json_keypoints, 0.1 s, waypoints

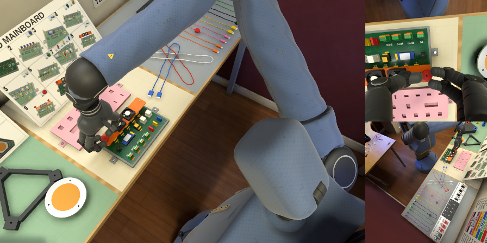R 552 211 806, -1 -1 -100, -26 97 0, 13, tips 0 -18 159, 15 18 161, -15 16 161. Base. Camera 72 258 1618, 41 -31 -85, -57 -82 3
{"arm": {"points": [553.3, 211.3, 926.4, 556.6, 194.9, 806.4, 548.1, 226.5, 806.3], "thumb": [0.0, -18.4, 158.5], "index": [15.2, 17.8, 160.7], "middle": [-15.2, 15.7, 160.7]}, "base": [0.0, 0.0, 0.000]}

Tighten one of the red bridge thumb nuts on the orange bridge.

{"arm": {"points": [551.0, 211.3, 928.5, 545.8, 202.5, 808.5, 556.0, 219.7, 808.4], "thumb": [0.0, -7.1, 152.0], "index": [15.2, 6.6, 155.1], "middle": [-15.2, 5.3, 154.5]}, "base": [0.3, -0.7, -0.001]}
